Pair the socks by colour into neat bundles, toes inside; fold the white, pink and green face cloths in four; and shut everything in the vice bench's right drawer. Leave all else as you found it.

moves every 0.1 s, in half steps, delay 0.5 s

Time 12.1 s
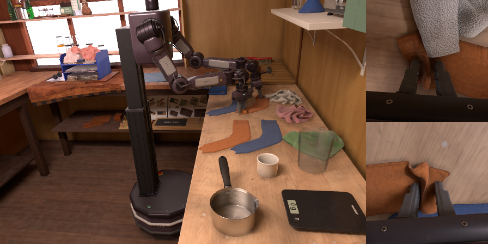C525 R577659613501600500409501459023e488605596 L619659664527596497486500401022e518595692

R502506501 L494510493
hold
hold
hold
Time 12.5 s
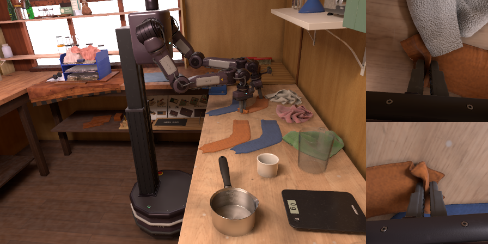C525 R578659614500600500409500459005e490604597 L619659662526596497486501401008e519595691

hold
R498508499
hold
hold
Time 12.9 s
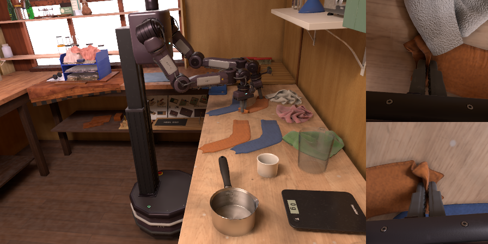C525 R579659614501600500409501459005e490603597 L619659661527596496486500401004e519595691

hold
R496500499 L493502498
R494490500500502500500 L489494499
R489472499499502496500 L485474500
R484452501498500494500 L482456503
R478446502498500492500 L478446504
R477448500498502492500 L478448502
R479450498498500494500 L478452496
R477452492498500494500 L477454492
R475456486498500492500 L475456486
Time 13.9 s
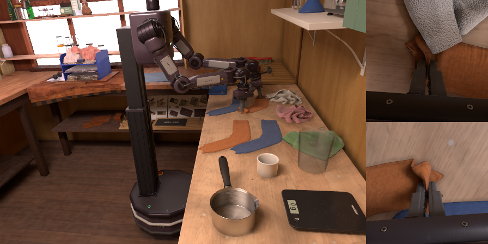C525 R579657614502600500409501459005e488604596 L618657661526597496486500401004e517597691

R472458483498500492500 L474458480501500502500
R471460477498500494500 L472460475
R471462471498502494500 L471462473
R472466468496502495500 L471464471
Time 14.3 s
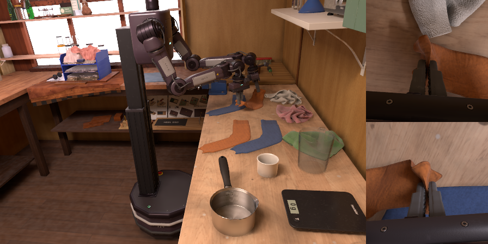C525 R573644614508600498409506459005e483607590 L613644661526596496486500401004e512600692

R472468466496500495500 L470468467
R471470465496500495500 L471470465
R471472465496500495500 L471470465
R471474463498500494500 L471472463501500502500
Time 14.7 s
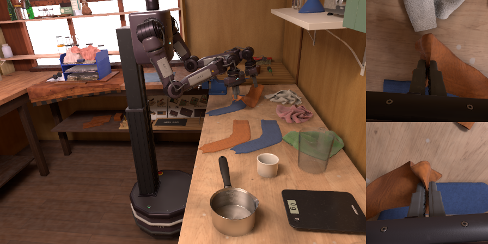C525 R568635610514599497409511460005e478608583 L607635656526597496486500401004e510601691

R471478463498502494500 L471476463
R478484473 L480482473
R487490483498500499500 L487490485
L494496493
